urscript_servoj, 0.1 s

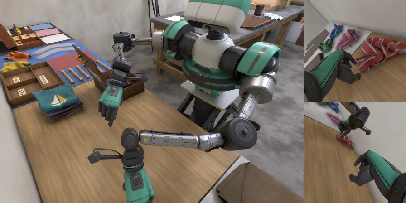R joints 91 53 -81 115 59 -52 22, 552 -80 157, 29 -1 -96, 69 70 21, 19, tips 15 23 124, 15 71 125, 6 43 74, -10 40 66, -21 39 59. L joints 74 19 -60 65 22 -103 102, 660 192 63, 9 -4 -100, -36 -93 0, 19, tips 15 -23 124, 15 -71 125, 7 -43 75, -10 -40 66, -21 -39 60. Torso joints 226. Base. Camera 749 384 641, -51 -59 -63, -75 66 0
servoj([1.5854, 0.9180, -1.4125, 2.0002, 1.0291, -0.9045, 0.3871]) # right
rq_move(205) # right
set_thumb([0.015, 0.023, 0.124]) # right
set_index([0.015, 0.071, 0.125]) # right
set_middle([0.006, 0.043, 0.074]) # right
set_ring([-0.010, 0.040, 0.066]) # right
set_little([-0.021, 0.039, 0.059]) # right
servoj([1.2992, 0.3246, -1.0465, 1.1402, 0.3896, -1.7935, 1.7756]) # left
rq_move(204) # left
set_thumb([0.015, -0.023, 0.124]) # left
set_index([0.015, -0.071, 0.125]) # left
set_middle([0.007, -0.043, 0.075]) # left
set_ring([-0.010, -0.040, 0.066]) # left
set_little([-0.021, -0.039, 0.060]) # left
set_torso([0.226])
set_base([0.000, 0.000, 0.0000])

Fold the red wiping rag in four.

servoj([1.3051, 0.2969, -1.0463, 1.0960, 0.3785, -1.8054, 1.8025]) # left
set_middle([0.006, -0.044, 0.074]) # left
set_ring([-0.010, -0.040, 0.067]) # left
set_little([-0.021, -0.039, 0.059]) # left
set_base([0.000, 0.000, 0.0002])
